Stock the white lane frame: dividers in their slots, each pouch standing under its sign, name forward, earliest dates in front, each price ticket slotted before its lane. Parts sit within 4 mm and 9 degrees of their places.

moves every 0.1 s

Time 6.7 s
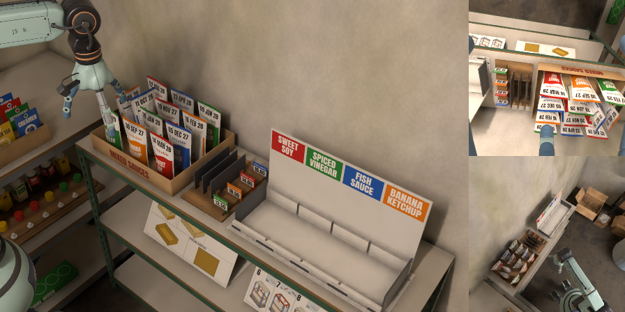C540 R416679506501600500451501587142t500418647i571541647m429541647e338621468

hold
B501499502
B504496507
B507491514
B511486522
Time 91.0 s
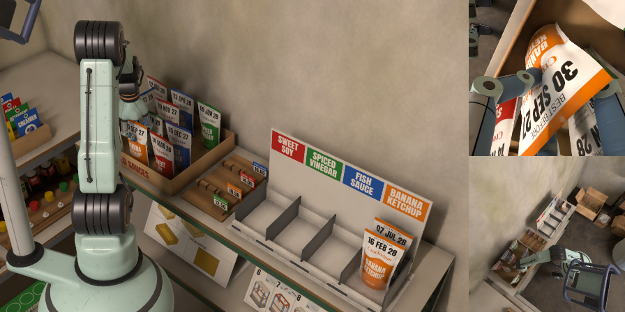C540 R418753582501600504559497581011t500487647i511508646m488508646e422636512

Rt500507497
hold
R500496500
R500490500
R500479500
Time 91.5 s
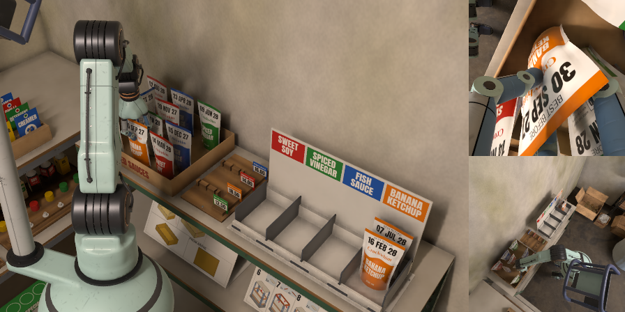C540 R418751582501600504559497581010t500487647i510508646m488508646e422635511

R500466500
R500455500
R500448501
R500446500
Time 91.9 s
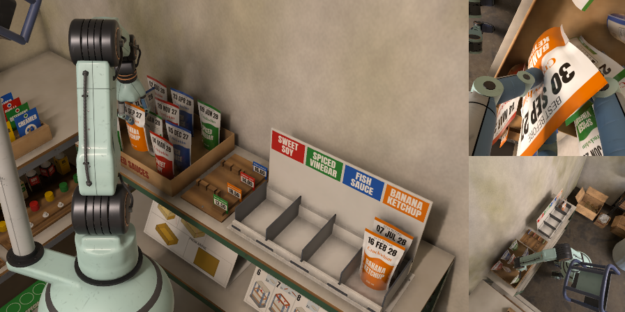C540 R418733582501600504559496581010t500487647i510508646m488508646e422630503

R501446498
R504447495
R509449490
R515457482
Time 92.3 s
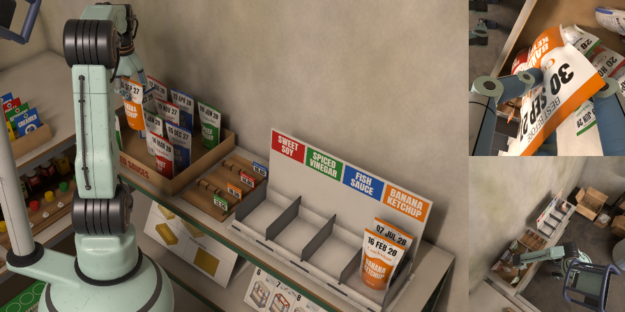C540 R420710579501600504559496581010t500487647i510508646m488508646e423626493

R520470474
R525483468
R529495463499500500500
R532503460
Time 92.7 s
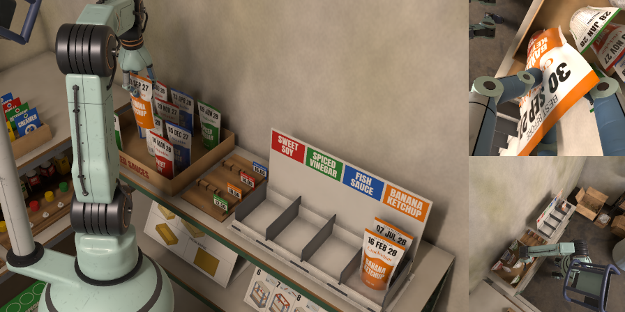C540 R430702566500600504559497581010t500487647i510508646m488508646e424622478

R533506458
R533507458
R532507459499500500500
R533506460498501500500
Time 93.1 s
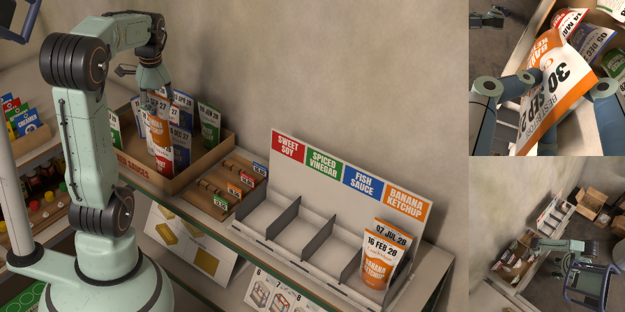C540 R444705547500600504559497581010t500487647i510508646m488508646e422620464

R536506461
R538507463
R540507465
R541507466
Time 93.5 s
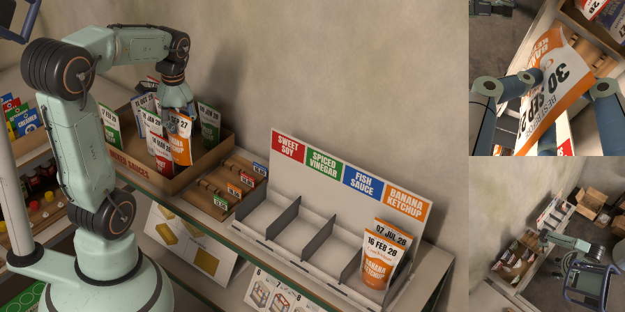C540 R460708530499600503560498580010t500487647i510508646m488508646e416621459

R542507468499501500500
R544507469
R545507470
R546507471498500499500
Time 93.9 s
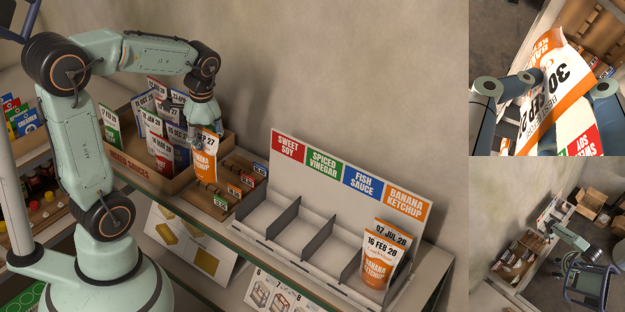C540 R478711516498600502560499580010t500487647i510508646m488508646e415621465

R546507471
R546507471499501499500
R546507471499501499500
R547507472
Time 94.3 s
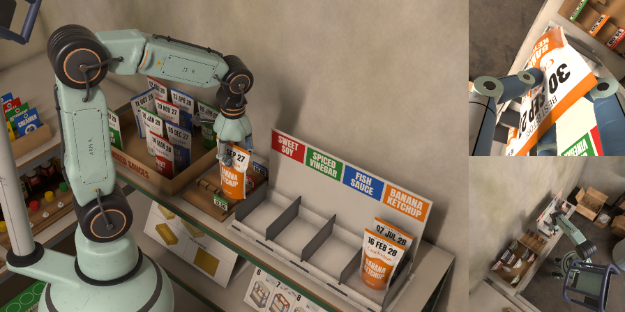C540 R498714503498600501561500579010t500487647i510508646m488508646e424621472

R547508472
R546508472498501499500
R546507471
R546507471
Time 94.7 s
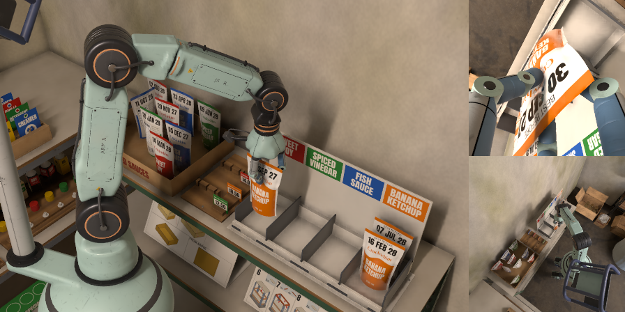C540 R517718490498600500562501579010t500487647i510508646m488508646e439623475

R547508472
R547508472499500500500
R547508472499501500500
R546508471
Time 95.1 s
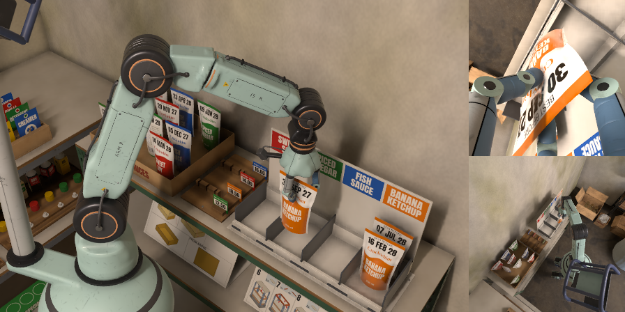C540 R537721478498600499562502579010t500487647i510508646m488508646e457629474

R546508471
R545507472499500499500
R546507472
R545508472
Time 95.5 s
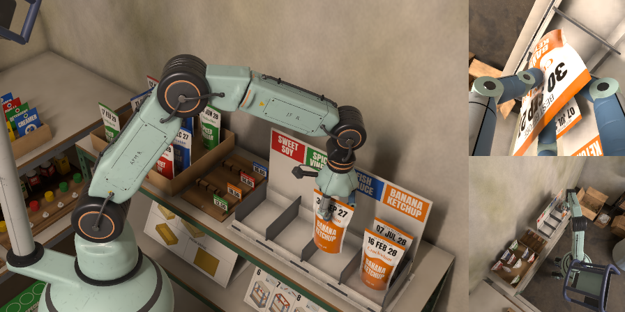C540 R557724465498600498562503578010t500487647i510508646m488508646e475638470

R545508471
R543510473499500499500
R540514475
R531520480
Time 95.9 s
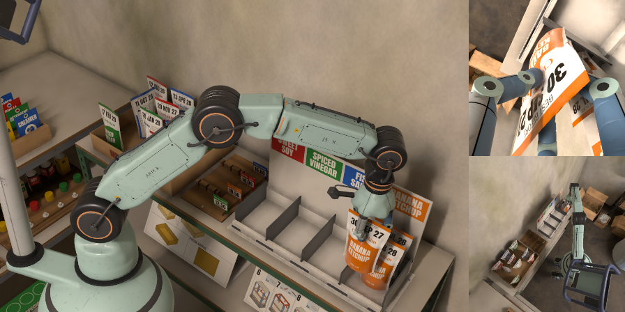C540 R575729453498600498562503578010t500487647i510508646m488508646e492653463

R518527489
R507528496
R502523499
R500515500
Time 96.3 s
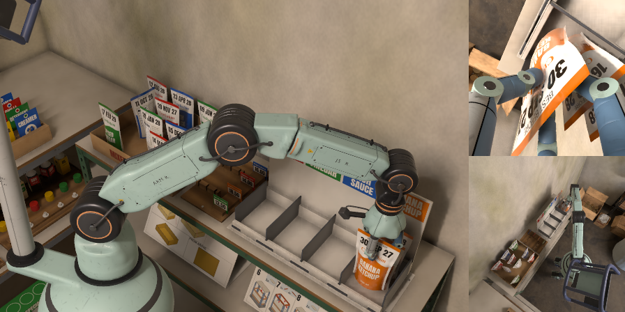C540 R580740450498600498562503578010t500487647i510508646m488508646e497661461

hold
hold
R500499500
hold
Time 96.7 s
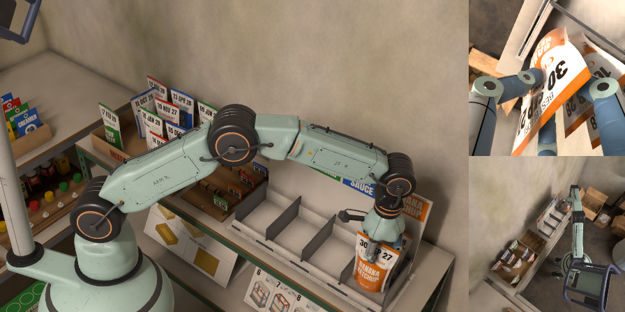C540 R580742450498600498562503578010t500487647i510508646m488508646e497661461

hold
hold
hold
hold
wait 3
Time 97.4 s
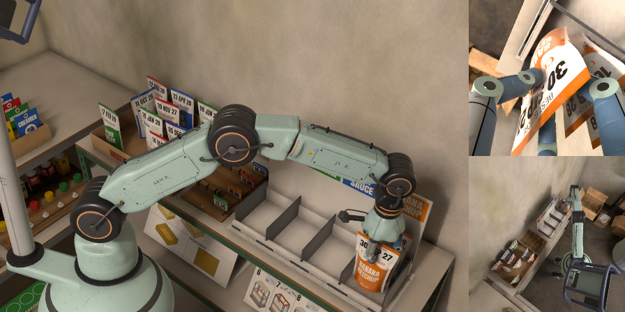C540 R580742450498600498562503578010t500487647i510508646m488508646e497661461

hold
R500502500
R500506499500498500500
R500510499
R499512500
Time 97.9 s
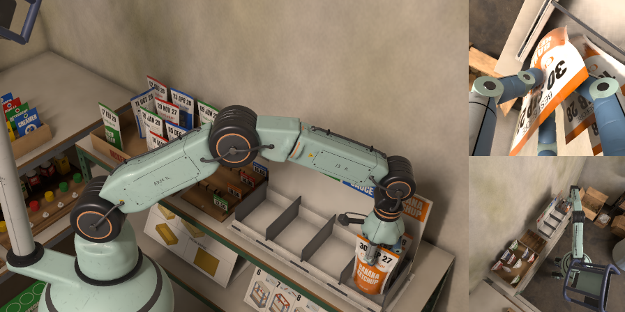C540 R580744449498600497561503579010t500487647i510508646m488508646e498661461

R499513500
R499512500
R500511500
R500509500
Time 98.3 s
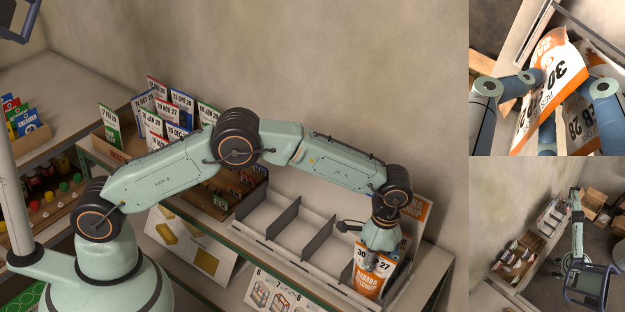C540 R580750449498600497561503579010t500487647i510508646m488508646e499663461

R500507500
R500505500
hold
hold
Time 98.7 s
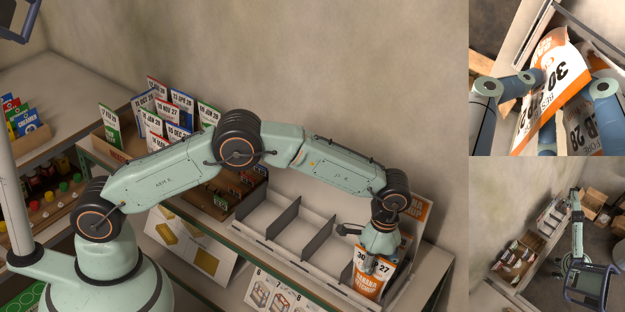C540 R580753449499600497561503579010t500488647i510508646m488508646e499664461

hold
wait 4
R500496500
R500493500
R500494500499501501500
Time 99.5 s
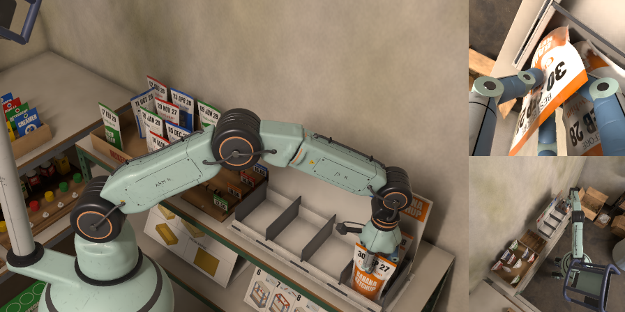C540 R580751449498600497561503579010t500488647i510508646m488508646e499663461

R500496499498501502500
hold
R501500500
R500502500
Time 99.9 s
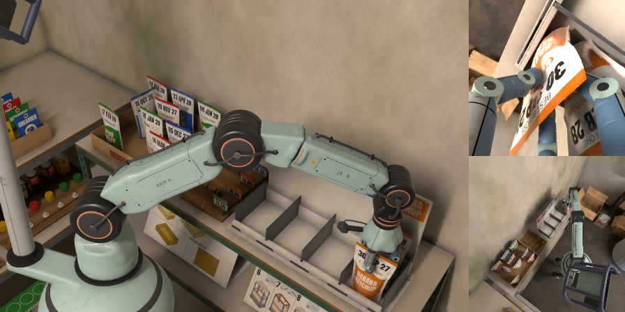C540 R580751449497600496561505579010t500488647i510508646m488508646e500664461

R500503500
R500503500
R500503500
R500502500
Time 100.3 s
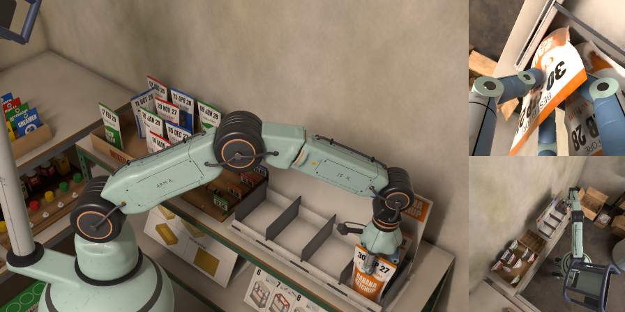C540 R580752449497600496561505579010t500488647i510508646m488508646e500665461

hold
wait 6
R500496500
R500493500
R500494500499501501500
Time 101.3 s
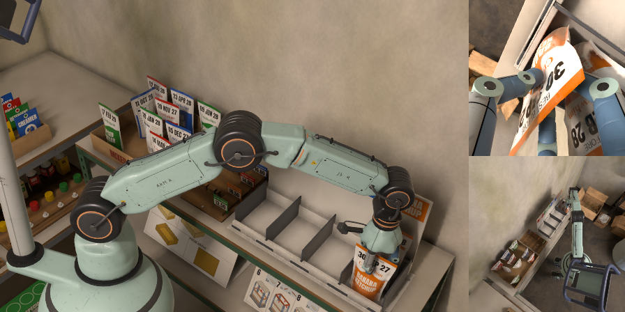C540 R580751449497600496561505579010t500488647i510508646m488508646e500664461

R501497499498501501500
R501499499498500501500
hold
R500501500
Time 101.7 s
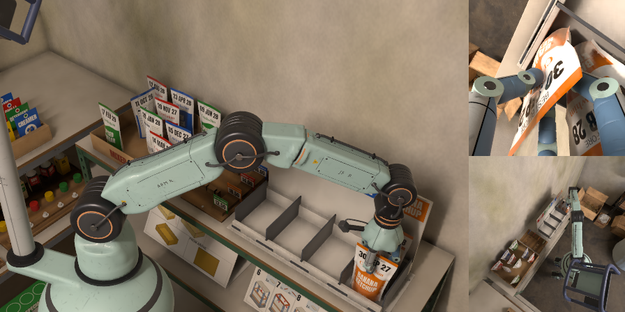C540 R581751449495600493562508578010t500488647i510508646m488508646e500665461

R500503500
R500504500
R500504500
hold
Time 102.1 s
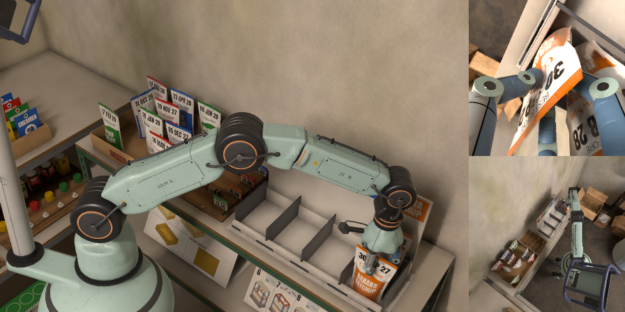C540 R581752449495600493562508578010t500488647i510508646m488508646e501666461

hold
R499500500
hold
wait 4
R500496500
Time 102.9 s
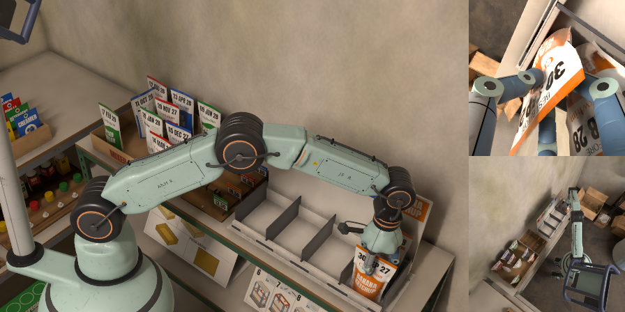C540 R581752449495600494562508578010t500488647i510508646m488508646e501666461

R500493500
R501494500499498501500
R501497499499496501500
R501499499499496501500
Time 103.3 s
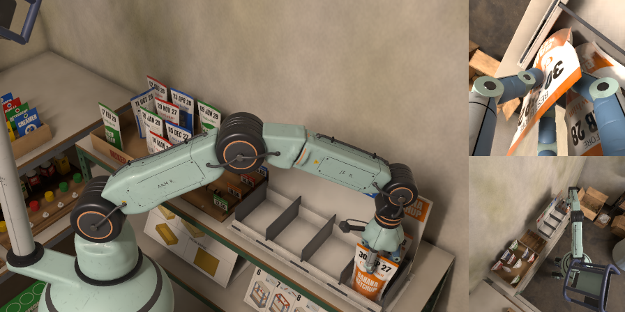C540 R581751448494600492559510580010t500488647i510508646m488508646e501666462

hold
R500501500500500500500
R500503500
R499504500
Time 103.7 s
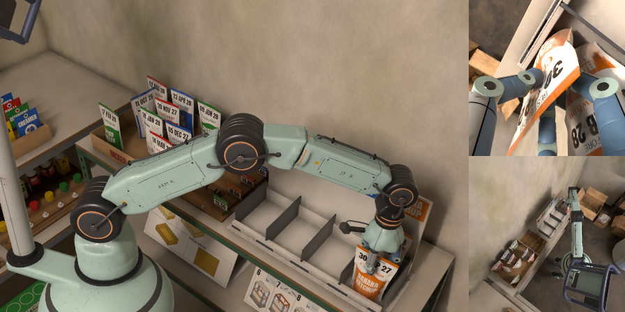C540 R581752448494600492558510581010t500488647i510508646m488508646e501667461

R499504500
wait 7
R500500500
Rt500500498i500498498m501499498
Rt500486500i512505500m489505500
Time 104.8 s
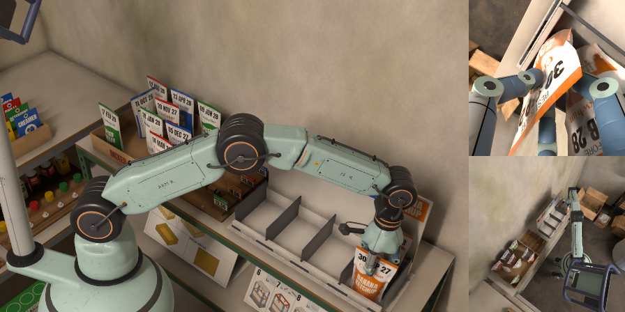C540 R581752448494600492558510581011t500487647i510508646m488508646e501667462

Rt500475500i522511501m480511501
Rt500476500i522512501m479511501
Rt500485500
Rt500495500i507504500m493504500
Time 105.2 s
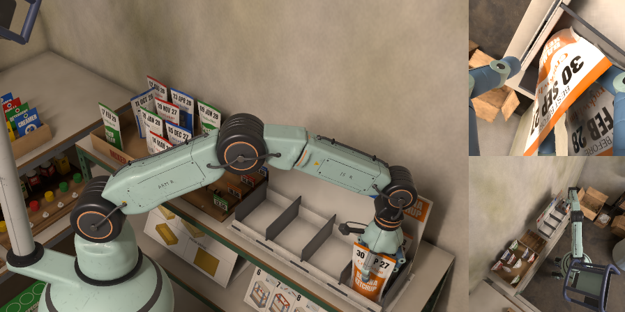C540 R581752448494600492558510581060t500461647i532519647m467519647e501667462

Rm498501500
Ri501500500
R500494500
R500486500
